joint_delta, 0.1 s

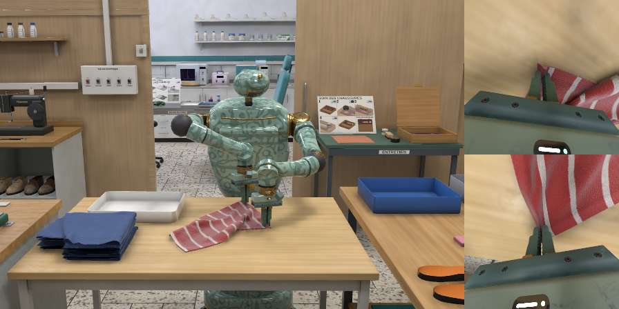R joints 114 11 -116 121 -115 75 61, 360 -18 834, 3 2 -100, 44 -90 0, 5. L joints 80 11 -69 68 103 -116 -72, 588 62 815, 1 -1 -100, 30 -95 2, 6. Torso joints 240. Base. Camera 2317 -27 1490, -97 -2 -23, -2 100 -1

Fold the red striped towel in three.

R500500500499501500498501 L497499499497497502497501 B500500500
